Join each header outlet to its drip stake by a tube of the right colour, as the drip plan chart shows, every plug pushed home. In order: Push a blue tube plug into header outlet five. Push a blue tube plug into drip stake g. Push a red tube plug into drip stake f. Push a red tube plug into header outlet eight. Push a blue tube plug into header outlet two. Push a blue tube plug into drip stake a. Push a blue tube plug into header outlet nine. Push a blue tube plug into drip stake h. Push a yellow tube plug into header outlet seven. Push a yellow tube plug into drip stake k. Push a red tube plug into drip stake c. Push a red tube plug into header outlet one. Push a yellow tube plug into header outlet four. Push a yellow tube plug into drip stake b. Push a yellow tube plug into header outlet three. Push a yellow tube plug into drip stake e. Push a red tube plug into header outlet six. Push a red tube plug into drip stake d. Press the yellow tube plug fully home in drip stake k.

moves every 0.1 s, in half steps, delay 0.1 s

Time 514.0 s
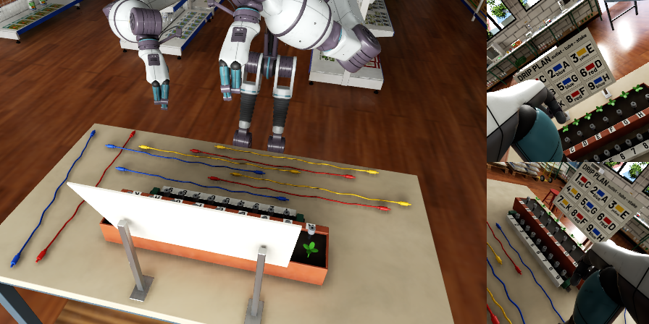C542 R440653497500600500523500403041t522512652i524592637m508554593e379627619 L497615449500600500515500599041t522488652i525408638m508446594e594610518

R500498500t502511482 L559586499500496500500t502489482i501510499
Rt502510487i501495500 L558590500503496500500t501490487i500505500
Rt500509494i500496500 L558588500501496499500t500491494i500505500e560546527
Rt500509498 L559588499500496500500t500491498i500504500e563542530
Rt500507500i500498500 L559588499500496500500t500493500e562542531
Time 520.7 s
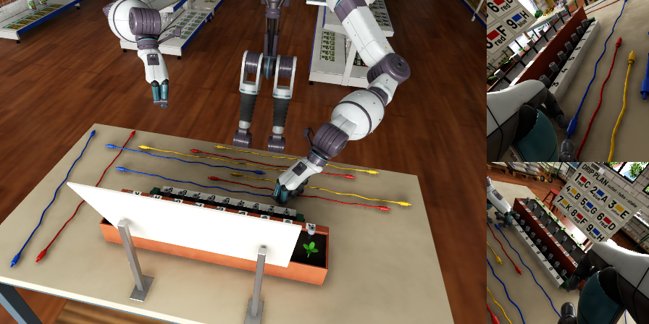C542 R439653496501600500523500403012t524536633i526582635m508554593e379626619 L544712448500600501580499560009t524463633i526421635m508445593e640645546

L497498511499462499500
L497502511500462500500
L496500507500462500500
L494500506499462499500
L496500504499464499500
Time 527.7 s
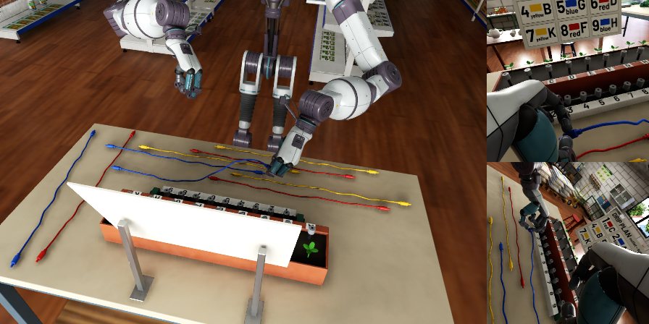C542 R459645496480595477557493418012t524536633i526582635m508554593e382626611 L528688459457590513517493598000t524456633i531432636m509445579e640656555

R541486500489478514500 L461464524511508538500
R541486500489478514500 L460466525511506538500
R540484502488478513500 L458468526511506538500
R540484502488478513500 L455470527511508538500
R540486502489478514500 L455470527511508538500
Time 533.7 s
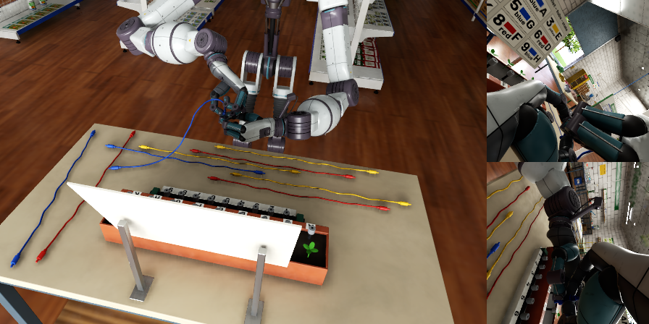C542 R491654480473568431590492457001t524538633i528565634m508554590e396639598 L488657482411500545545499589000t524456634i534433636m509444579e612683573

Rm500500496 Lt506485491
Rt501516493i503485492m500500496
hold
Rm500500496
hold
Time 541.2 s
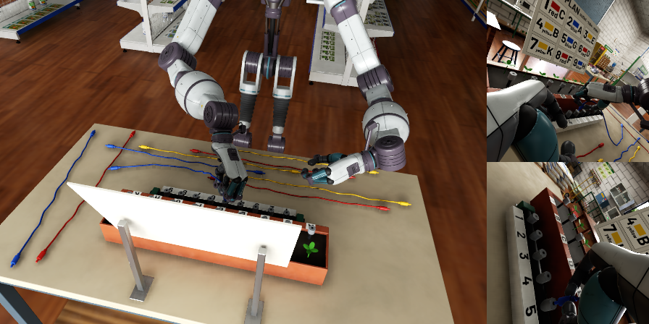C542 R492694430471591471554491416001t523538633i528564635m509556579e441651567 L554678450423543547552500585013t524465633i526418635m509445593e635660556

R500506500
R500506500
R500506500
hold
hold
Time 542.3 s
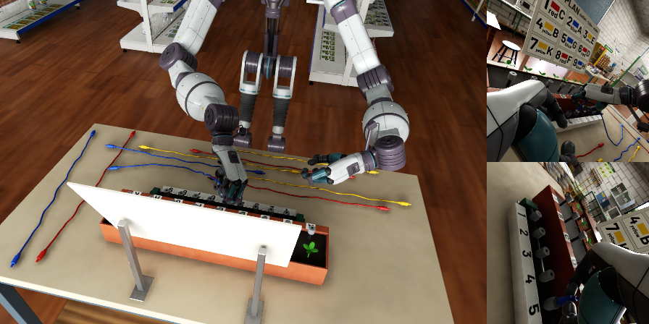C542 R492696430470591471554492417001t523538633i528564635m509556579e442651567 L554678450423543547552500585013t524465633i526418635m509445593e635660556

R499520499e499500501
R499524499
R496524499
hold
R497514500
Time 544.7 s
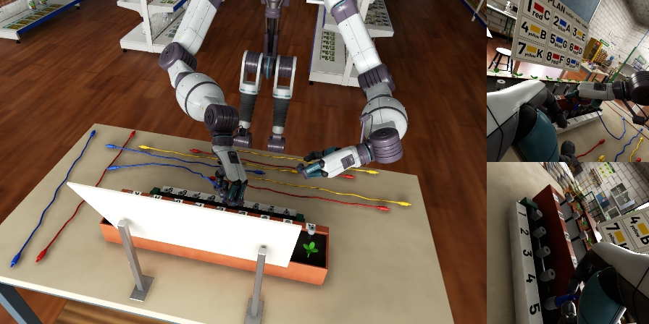C542 R492696430470591471554491417007t524537633i527576635m509554589e442651568 L550675452429554545557506582013t524465633i526418635m509445593e636659556

R507484507i499502500m500501507 L474482516476510485500
R509470508m500501503 L471478516476510488500
R512450514i500499501m500500498 L469478518476510488500
R512438520501502499500 L471478519476510485500
R509426531504508496500i500499500 L472478518476512485500
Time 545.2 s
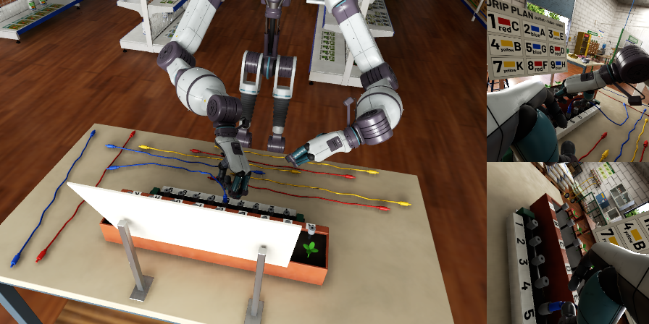C542 R495688432470591471554492417010t524537633i526580635m509555595e440650567 L543670456441572537565515574013t524465633i526418635m509445593e638658556

R504420542505514491500m500500498 L472480518476512485500
R489432553507520487500m500500499 L471482519476510485500
R466450556508522486500 L471482519474510486500
R436472550508520488500 L469486521474510486500
R413488542507518490500e442502538 L469486521476510485500
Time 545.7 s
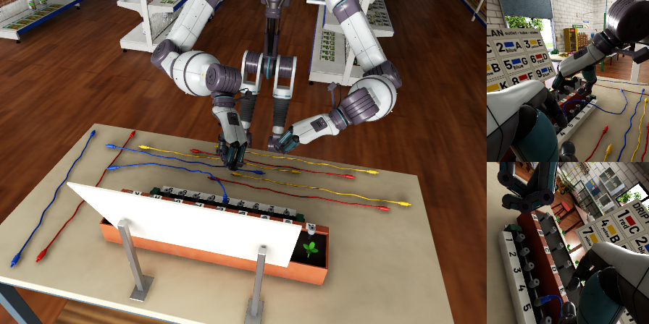C542 R491671445475595479540491409010t524537633i526579635m509555593e434650571 L536666461456587523575522563013t524465633i526418635m509445593e640655554

R400500535505516491500 L471486519477512486500
R393504531505514491500 L471486519477512486500
R393504531505512491500 L471486519476510485500
R392502532504512493500 L471486519476510485500
R393506534504512493500 L472486520474510486500
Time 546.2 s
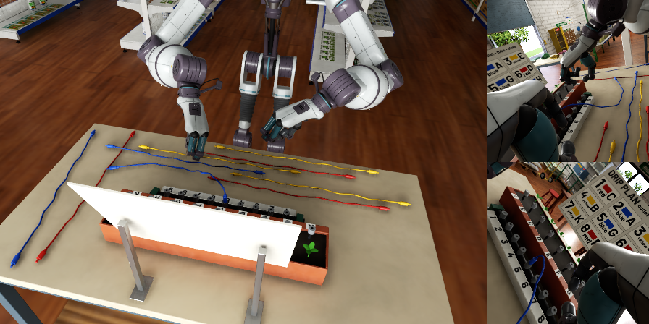C542 R464671454481597486527492404010t524537633i526579635m509555593e418650583 L529663465470595506583524550013t524465633i526418635m509445593e640653553

R393504531504512493500 L472488520474510486500
R393504531504512493500e449488548 L471488519476512485500
R393504531504514493500e449484548 L471488519476512485500
R393506531504514490500 L471488519476510485500
R395510532504512490500 L472490520477510486500
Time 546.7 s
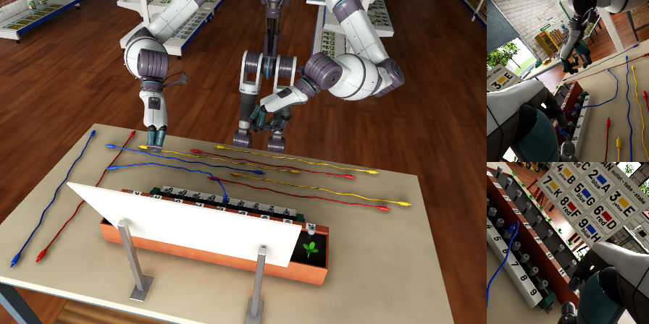C542 R436672463486599492515494401010t524537633i526579635m509555593e404648596 L522659470482597485591522536013t524465633i526418635m509445593e639651551

R396514531504512493500 L472488520477510486500
R397524529504512493500 L472488520476510485500
R400534529504512493500 L471490522476512485500
R400540529504512493500 L472490520476512485500
R402544528503512494500 L472490520476510485500
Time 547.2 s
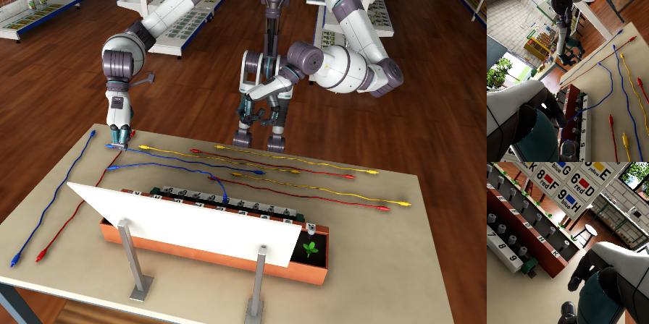C542 R408678471493600496504497400010t524537633i526579635m509555593e395647609 L515656474493593465596516522013t524465633i526418635m509445593e637650548

R402544528503512494500 L471490519474510486500
R407548528503510494500 L472490520474510486500
R414550526503510494500 L472490520476510485500
R434562520501508496500 L474490519477510486500
R456566511500506497500 L476492516480510486500
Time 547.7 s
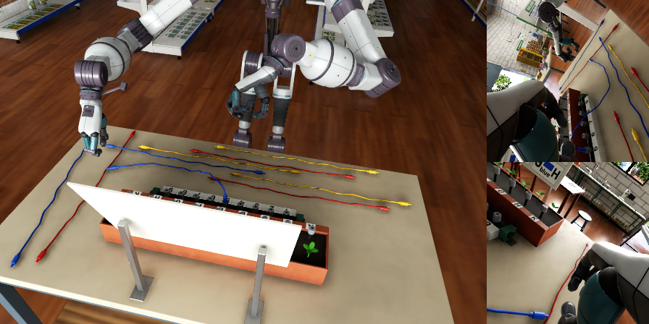C542 R384691479499600500494500400010t524537633i526579635m509555593e391646617 L507653479501583444599506511013t524465633i526418635m509445593e633649545

R480558506 L483496512484508490500
R494540503 L490496507489504495500
R500520500
hold
L500500500
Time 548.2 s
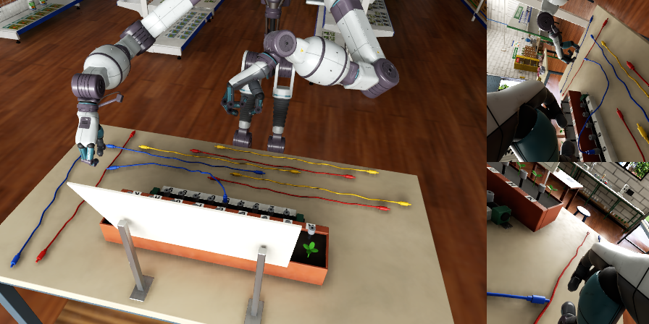C542 R380703480500600500493500400010t524537633i526579635m509555593e392649619 L504652481503576435600501506013t524465633i526418635m509445593e630649544

hold
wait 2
R510506501
R521514501
R533524501
R538530500500502500500e507512504
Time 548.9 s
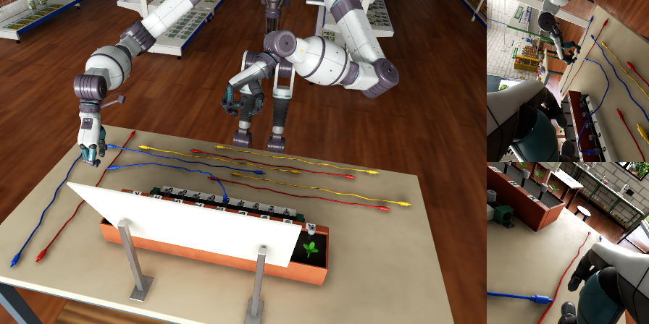C542 R382704480500600500492500400010t524537633i526579635m509555593e393650619 L504652481503576435600501506013t524465633i526418635m509445593e630649544

R534530499
R521526501
R510520501
R503514500
R500506500
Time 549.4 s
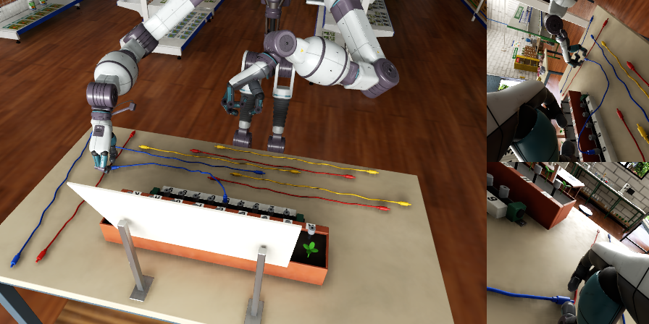C542 R389711480500600500492500400010t524537633i526579635m509555593e395653620 L504652481503576435600501506013t524465633i526418635m509445593e630649544

hold
hold
hold
R500502500
R500506500
R500510500
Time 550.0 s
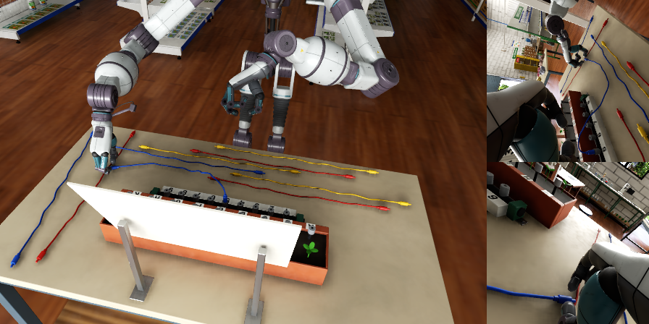C542 R389712480500600500492500400010t524537633i526579635m509555593e395654620 L504652481503576435600501506013t524465633i526418635m509445593e630648544

R499510499
R500508500
R500508500
R500510500
R500510500
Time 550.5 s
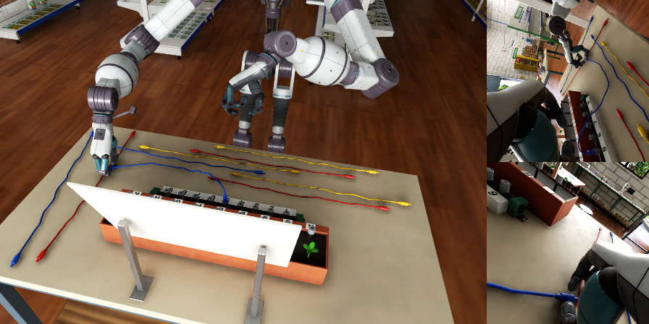C542 R389714480500600500492500400010t524537633i526579635m509555593e396655620 L504652481503576435600501506013t524465633i526418635m509445593e630649544

R500510500
R500500500
hold
hold
Ri500501501
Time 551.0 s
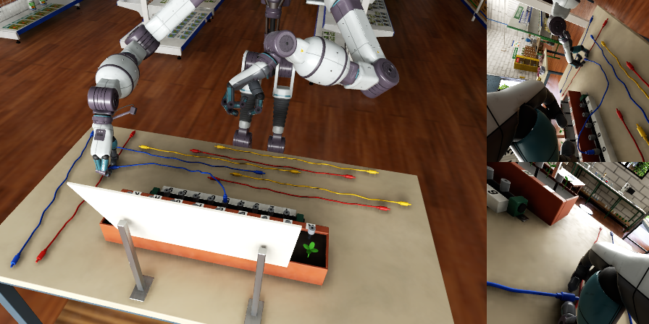C542 R389715480500600500492500400009t524537633i526579635m509555593e396655620 L504652481503576436600501506013t524465633i526418635m509445593e630649544

hold
hold
R499504499t500501500i500500501
R496506499t500504500i500496500
Rt500505500i500496501
R499504501503500500500i500496501
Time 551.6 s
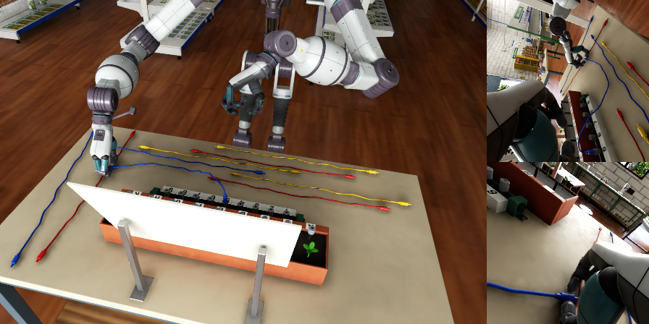C542 R389715480500600499492499400006t524539633i526577635m509555593e396655620 L504652481503576435600501506013t524465633i526418635m509445593e630648544

Rt500503500i500496501
Rt500503500i500495500
Rt500498500i500499500
Rt501503498i501496498m500500498
Rt501509495i501492496m500499496
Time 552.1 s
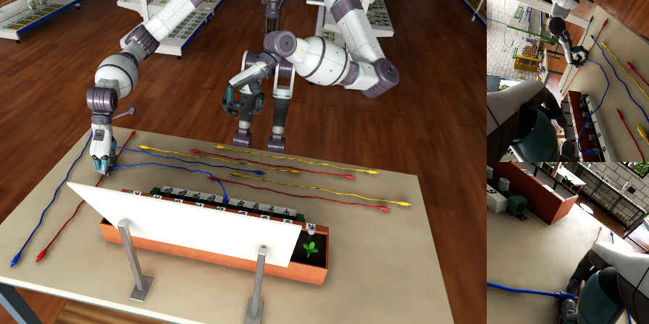C542 R388715480500600500492500400002t524541634i527573635m509555593e396654619 L504652481503576435600501506013t524465633i526418635m509445593e630649544

R500504500t502513493i502489494
Rm500500496
Rt501512495i502488495m500500496
Rm500500496
Rm500500496
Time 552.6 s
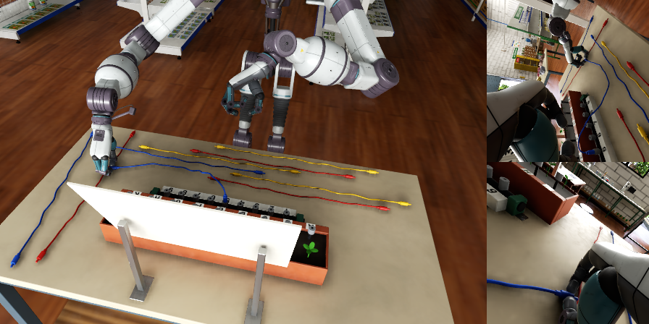C542 R388715480500600500492500400000t525544632i527571634m509554587e396655619 L504652481503576435600501506013t524465633i526418635m509445593e630649544

R500498500m500500496 L494498503
R503488500 L486494506
R510470501500500497500m500500496 L473488511
R516452504500500492500 L465484516
R524442504501500482500 L459482519
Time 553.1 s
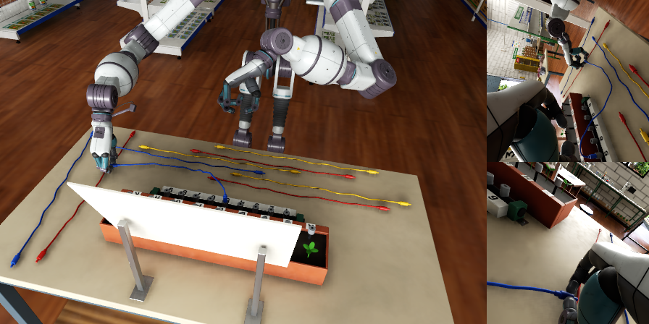C542 R390710480502600500492500400000t525544632i527571635m509554581e395654619 L500650482503576435600501506013t524465633i526418635m509445593e627649542

R531442505501500473500i502488493m500502498 L458484521
R537444505502500466500 L457484522
R537448505505500463500 L455482521
R537448505503500462500 L455480521
R538450506502500460500 L455482521
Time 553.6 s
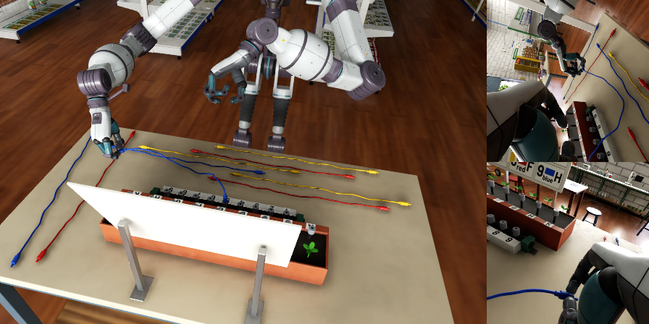C542 R400695482528596502492505400000t524544632i527570635m509556578e393652620 L489645488503576435600501506013t524465633i526418635m509445593e616649538

R538452506502500460500 L455484521
R540452505505500460500 L457482519
R544456506505500460500 L457480519
R547460506503502462500 L458482521
R551466507503502462500 L457482522
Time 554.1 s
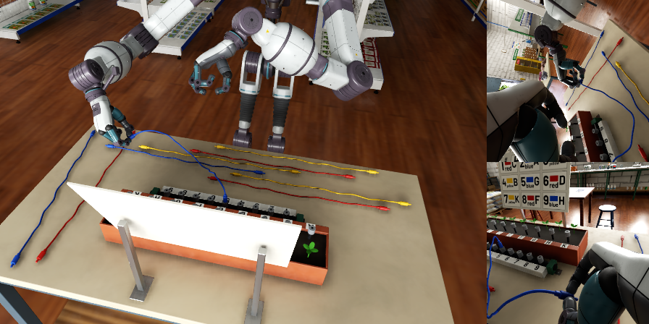C542 R412682484559580504494510401000t524544632i527570635m509556578e395653618 L477640493503576436600501506013t524465633i526418635m509445593e603648535

R554468507503500462500 L455480521
R555468509502500460500 L457482519
R557468507502500460500 L458486518
R555472509503500462500 L462494511
R557470507503500462500 L469500501
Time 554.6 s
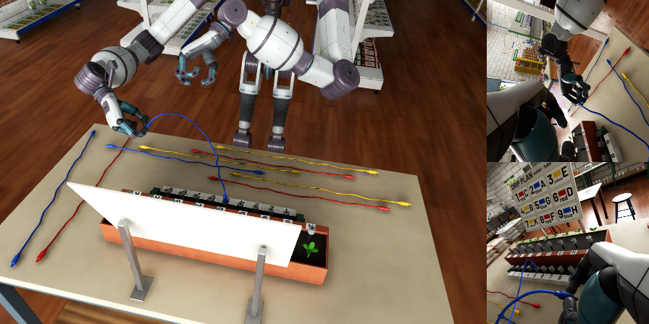C542 R428672486583555505497514401000t524544632i527570635m509556578e400660619 L466636499503576436600501506013t524465633i526418635m509445593e591646533

R558472508503500462500 L474508492
R558470508502500460500 L478516485
R558470508502500460500 L480520484
R558472508503500462500e536534509 L478522482
R555474509503500465500 L478520482
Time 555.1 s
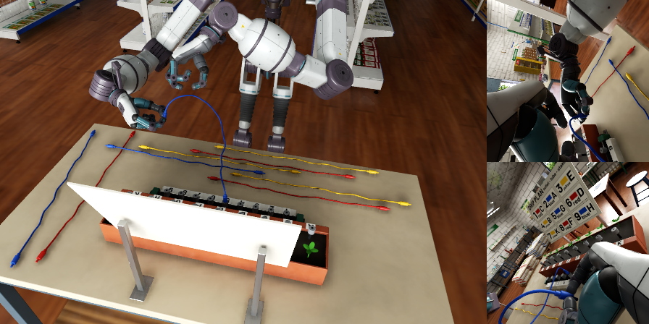C542 R444663488597523506502517401000t524544632i527570635m509556578e409669621 L459639496503577436600501506013t524465633i526418635m509445593e585646533

R551474507502500466500 L480520484
R538482506502502474500 L481520485
R526490502502500483500 L483518483
R513494501500500492500 L487512488
L490510493
